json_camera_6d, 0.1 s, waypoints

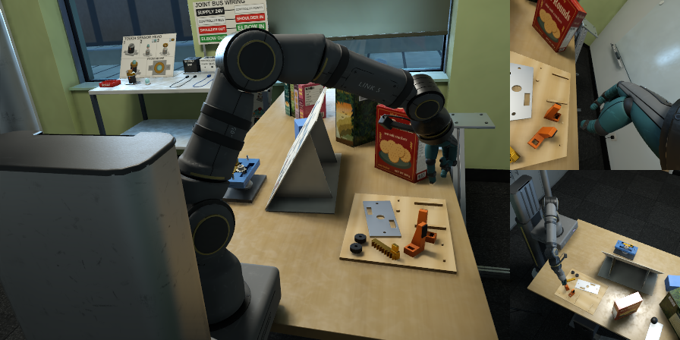R 379 10 847, 8 91 41, 82 -30 50, 14, tips 13 20 105, 13 58 106, 5 36 62. Base. Camera 586, -9 -91 -41
{"arm": {"position": [0.379, 0.010, 0.847], "rotation": [-0.572, -0.297, 0.765, 0.817, -0.296, 0.496], "gripper": 0.014, "thumb": [0.013, 0.020, 0.105], "index": [0.013, 0.058, 0.106], "middle": [0.005, 0.036, 0.062]}, "base": [0.000, 0.000, 0.000]}

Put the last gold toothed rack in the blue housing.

{"arm": {"position": [0.452, 0.095, 0.817], "rotation": [-0.506, -0.316, 0.803, 0.858, -0.283, 0.429], "gripper": 0.015, "thumb": [0.013, 0.020, 0.105], "index": [0.014, 0.059, 0.106], "middle": [0.005, 0.036, 0.062]}, "base": [0.000, 0.000, 0.001]}
